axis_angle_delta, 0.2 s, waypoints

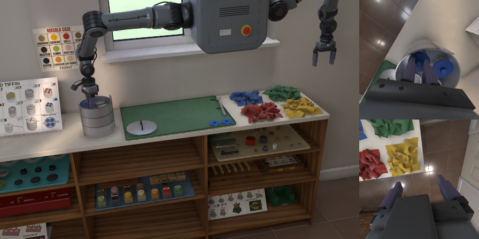R 166 -627 1125, 0 0 -100, 0 -100 0, 94. L 228 668 1012, -2 4 -100, 90 43 0, 22. Base. Camera -1623 566 1822, 87 -17 -45, -22 -98 -4

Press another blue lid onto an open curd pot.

right position: 0.0 -0.1 0.1
left position: 0.0 0.0 0.6; gripper: 2.8
base: 0.0 0.0 0.0
